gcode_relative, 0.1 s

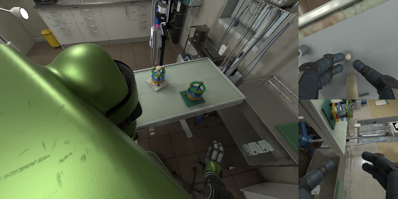R 407 -71 198, 90 40 -17, 16 7 99, 49, tips 0 -34 145, 12 33 146, -12 33 146. L 104 634 56, -2 -2 -100, 76 65 -3, 16, tips 0 17 145, 12 -15 147, -12 -16 146. Base. Head 52 57. Camera 74 57 812, 34 43 -83, 79 -62 0

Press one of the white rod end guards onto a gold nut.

T2 G91 G1 X-0.2 Y0.0 Z-0.4 A0.0 B0.0 C0.0 S15.6
